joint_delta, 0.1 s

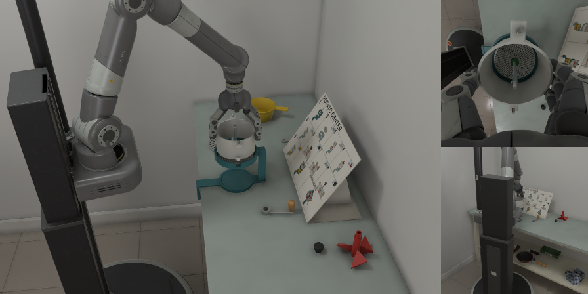R joints -27 20 -18 117 -6 52 2, 516 93 231, 0 -1 -100, 98 -19 0, 136, tips 0 -80 177, 30 74 179, 0 80 178, -30 74 179. Torso joints 782. Base. Camera 109 -1257 1212, 20 78 -60, 96 -27 -3

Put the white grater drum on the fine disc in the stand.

R505505503503512488499485t500512502i500493501m500488502r500495501 B500500500
